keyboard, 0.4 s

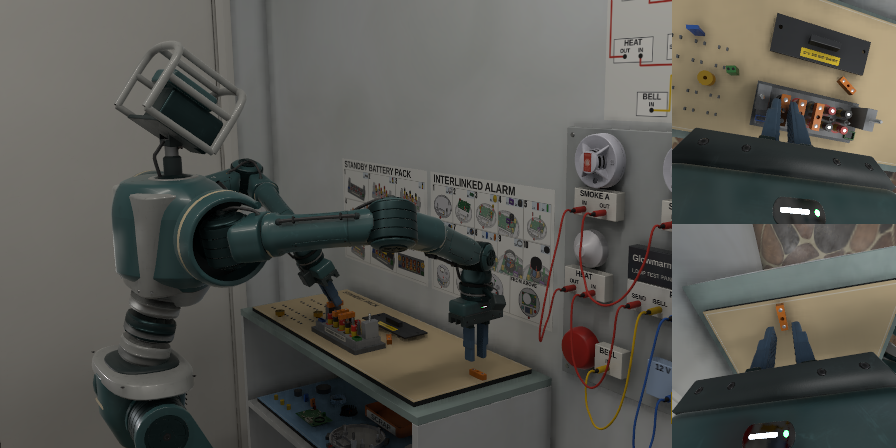R 272 582 1552, -1 100 0, -83 0 -55, 23. L -22 547 1859, 41 88 24, 50 0 -86, 11. Base. Camera 646, -1 19 98, 100 3 0

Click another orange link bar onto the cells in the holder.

R> d4 f8 s3 e1 L> x11
